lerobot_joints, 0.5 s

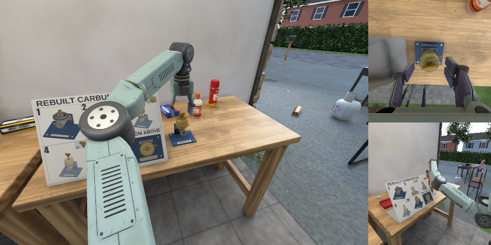R joints -11 114 82 60 74 107 -52, 790 -228 149, 4 -1 -100, -2 -100 1, 70. Torso joints 548. Base. Head -21 31. Camera 240 -32 451, 80 -30 -52, -35 -94 0
{"j1.pos": -11.1, "j2.pos": 114.4, "j3.pos": 81.8, "j4.pos": 60.2, "j5.pos": 73.7, "j6.pos": 106.5, "j7.pos": -52.3, "grip.pos": 58, "t1.pos": 548.5, "forward.pos": 0.0, "left.pos": 0.0, "turn_left.pos": 0.0, "pan.pos": -20.6, "tilt.pos": 31.4}

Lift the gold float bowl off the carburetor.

{"j1.pos": -25.0, "j2.pos": 110.7, "j3.pos": 74.1, "j4.pos": 88.4, "j5.pos": 87.6, "j6.pos": 90.9, "j7.pos": -57.5, "grip.pos": 58, "t1.pos": 549.4, "forward.pos": 0.0, "left.pos": 0.0, "turn_left.pos": 0.0, "pan.pos": -20.6, "tilt.pos": 31.4}
